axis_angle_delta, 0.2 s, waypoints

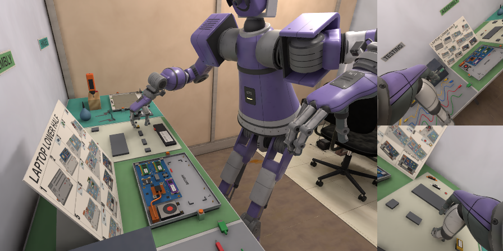R 344 -391 72, 0 2 -100, 97 -24 0, 24, tips 15 20 125, 15 74 126, 6 43 74, -10 40 66. L 324 381 317, 0 0 -100, -90 44 0, 96, tips 15 12 123, 21 -106 124, 4 -106 125, -13 -107 122. Base. Camera 750 538 528, -54 -72 -43, -80 60 -1

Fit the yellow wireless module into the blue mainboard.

right position: -1.3 -5.4 -0.7; rotation: -0.63 -0.20 0.75 1.3; gripper: 2.4; thumb: 0.0 -0.1 0.0; index: 0.0 0.0 0.0; middle: 0.0 0.0 0.0; ring: 0.0 0.0 0.0
left position: 0.0 0.0 0.0; rotation: 0.92 0.38 0.01 0.1
base: 0.0 0.0 0.0
